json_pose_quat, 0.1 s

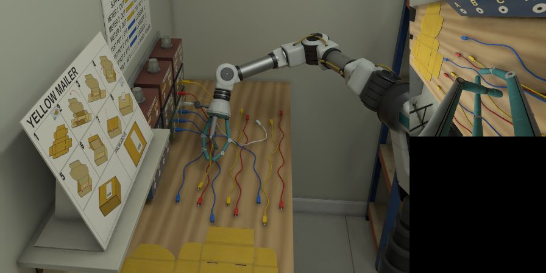R 546 -413 68, 35 51 -79, -45 -65 -62, 37, tips 0 53 155, 10 6 199, -10 6 199. Base. Camera 891 945 1038, -20 -82 -53, -97 26 -3
{"arm": {"position": [0.546, -0.413, 0.068], "rotation": [0.312, -0.902, 0.281, -0.099], "gripper": 0.037, "thumb": [0.000, 0.053, 0.155], "index": [0.010, 0.006, 0.199], "middle": [-0.010, 0.006, 0.199]}, "base": [0.000, 0.000, 0.000]}

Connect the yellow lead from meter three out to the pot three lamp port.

{"arm": {"position": [0.557, -0.401, 0.058], "index": [0.010, 0.005, 0.199], "middle": [-0.010, 0.006, 0.200]}}
